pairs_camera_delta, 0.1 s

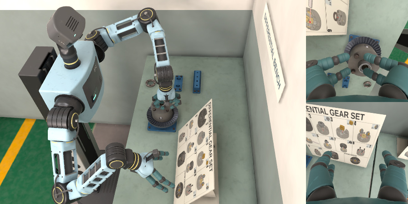R 46 255 1057, 76 36 54, 12 74 -66, 112, tips 18 -66 131, 19 65 131, -19 65 132, -19 -66 131. L 68 24 1391, 8 66 75, -100 8 4, 25, tips 19 20 109, 19 -22 109, -19 -21 109, -19 21 109. Base. Camera 1223, -8 -66 -75

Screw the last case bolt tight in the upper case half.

R: position x=+0 y=+0 z=+0 rotation rx=+0.0 ry=+0.1 rz=+0.0 grip=-1 thumb thumb_x=+0 thumb_y=+0 thumb_z=+0 index index_x=+0 index_y=+0 index_z=+0 middle middle_x=+0 middle_y=+0 middle_z=+0 ring ring_x=+0 ring_y=+0 ring_z=+0 | L: position x=+3 y=-2 z=+0 rotation rx=-1.1 ry=-8.9 rz=-10.1 grip=-4 thumb thumb_x=+0 thumb_y=-2 thumb_z=-1 index index_x=+0 index_y=+3 index_z=+0 middle middle_x=+0 middle_y=+3 middle_z=+0 ring ring_x=+0 ring_y=-3 ring_z=+0 | base forward=+0 left=+0 turn_left=+0.0
